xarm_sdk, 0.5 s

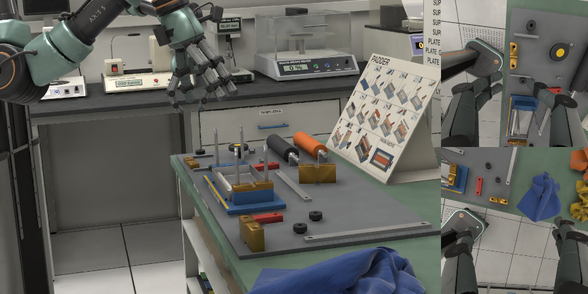R 489 -280 1135, 31 7 -95, 67 -72 17, 126, tips 0 -75 146, 12 74 147, -12 74 147. L 247 350 994, 0 0 -100, 86 50 0, 39, tips 0 29 146, 12 -28 147, -12 -28 146. Base. Camera 859 -1466 1332, -28 93 -23, 96 27 -5
right.set_servo_cartesian([489.3, -280.1, 1135.5, 170.0, -15.3, 45.8])
right.set_gripper_position(850)
right.move_thumb(0.0, -75.0, 145.5)
right.move_index(11.5, 73.7, 146.7)
right.move_middle(-11.5, 73.7, 146.7)
left.set_servo_cartesian([246.9, 349.8, 994.5, -179.9, 0.1, 120.3])
left.set_gripper_position(266)
left.move_thumb(0.0, 28.8, 145.7)
left.move_index(11.5, -27.8, 146.5)
left.move_middle(-11.5, -27.7, 146.5)
base.move(0.0, 0.0, 0.0)

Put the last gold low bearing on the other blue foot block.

right.set_servo_cartesian([488.5, -279.9, 1135.7, 170.0, -15.4, 45.8])
right.move_thumb(0.0, -74.9, 145.6)
right.move_index(11.5, 73.6, 146.8)
right.move_middle(-11.5, 73.6, 146.8)
left.set_servo_cartesian([243.5, 347.9, 888.6, -180.1, 0.1, 121.2])
left.set_gripper_position(267)
left.move_thumb(0.0, 29.6, 145.2)
left.move_index(11.5, -27.9, 146.4)
left.move_middle(-11.5, -27.8, 146.4)
base.move(0.1, -0.1, 0.0)
